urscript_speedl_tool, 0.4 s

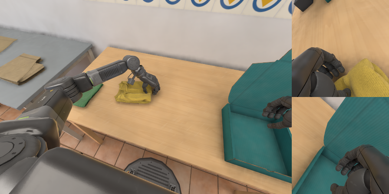R 414 363 168, 0 100 0, 32 0 95, 26, tips 15 26 124, 21 68 125, 4 67 126, -13 67 122, -28 70 109. L 18 544 438, -3 100 1, -99 -3 13, 34, tips 15 -22 125, 21 -71 125, 4 -71 125, -13 -71 122, -28 -73 110. Base. Head 18 51. Camera 565, -1 80 59, 100 2 0

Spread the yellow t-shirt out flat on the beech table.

speedl(in_tool([0.000, -0.001, 0.000, 0.00, 0.00, 0.00]), a=5) # right
rq_move(185) # right
set_thumb([0.000, 0.000, 0.000]) # right
set_index([0.000, 0.000, 0.000]) # right
set_middle([0.000, 0.000, 0.000]) # right
set_ring([0.000, 0.000, 0.000]) # right
set_little([0.000, 0.000, 0.000]) # right
speedl(in_tool([0.002, 0.000, 0.011, 0.02, 0.00, 0.00]), a=5) # left
rq_move(165) # left
set_thumb([0.000, 0.000, 0.000]) # left
set_index([0.000, 0.000, 0.000]) # left
set_middle([0.000, 0.000, 0.000]) # left
set_ring([0.000, 0.000, 0.000]) # left
set_little([0.000, 0.000, 0.000]) # left
set_base([0.000, 0.000, 0.000])
set_head([0.00, 0.00])
